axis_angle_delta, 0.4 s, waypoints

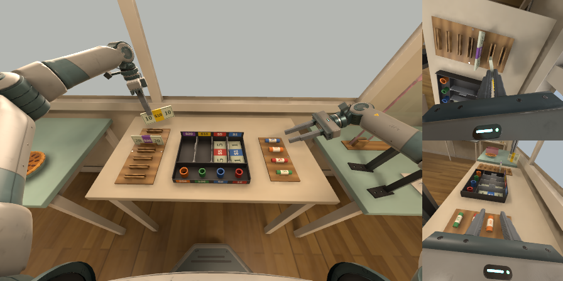R 600 -366 121, 1 87 -50, 100 -1 0, 44. L 725 313 167, -8 -12 -99, 92 36 -12, 7. Base. Head 0 47. Camera 136 -1 585, 68 0 -73, 0 -100 0

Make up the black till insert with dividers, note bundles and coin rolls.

right position: 0.0 0.0 0.0
left position: -5.5 -8.0 -0.2; rotation: -0.25 0.26 0.93 21.6; gripper: 0.0
base: 0.0 0.0 0.0
